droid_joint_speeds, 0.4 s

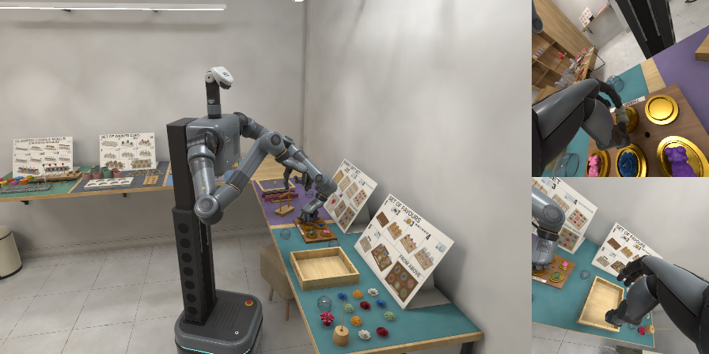R joints 18 48 -12 144 42 -101 40, 469 -190 352, -1 -1 -100, 98 21 -1, 63, tips 17 7 124, 27 86 125, 6 86 125, -13 40 66. L joints 54 35 -70 74 105 -76 -100, 493 79 46, 0 -1 -100, 75 67 -1, 14, tips 17 -25 107, 26 -65 109, 6 -44 65, -13 -42 58. Torso joints 786. Base. Camera 652 -1449 871, -23 91 -35, 97 24 -1

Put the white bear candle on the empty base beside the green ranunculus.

[0.00, 0.00, 0.00, 0.00, 0.00, 0.00, 0.00, 0.35, 0.000, 0.000, 0.000, 0.000, 0.000, 0.000, 0.000, 0.000, 0.000, 0.000, 0.000, 0.000, 0.08, -0.14, -0.09, -0.15, 0.02, -0.09, -0.19, 0.89, 0.000, 0.000, 0.000, 0.000, 0.000, 0.000, 0.000, 0.000, 0.000, 0.000, 0.000, 0.000, 0.001, 0.000, 0.000, 0.000]
